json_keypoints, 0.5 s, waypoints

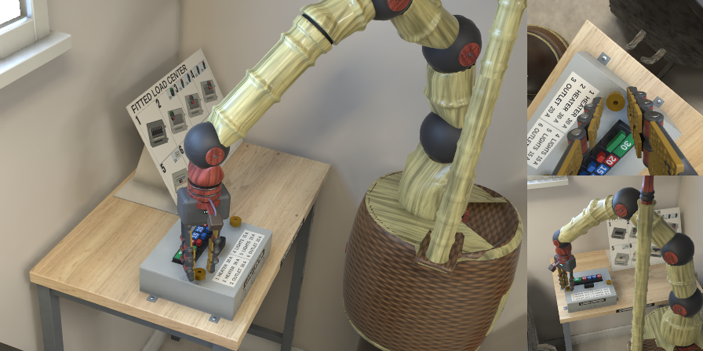R 390 453 105, 0 0 -100, 68 74 0, 32. Camera -97 1357 975, 32 -78 -53, -90 -43 10
{"arm": {"points": [390.0, 453.8, 224.8, 372.5, 433.9, 104.9, 407.8, 472.5, 104.7]}}

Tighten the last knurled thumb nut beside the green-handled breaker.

{"arm": {"points": [389.7, 454.0, 225.2, 401.4, 429.9, 105.3, 378.9, 477.2, 105.1]}}
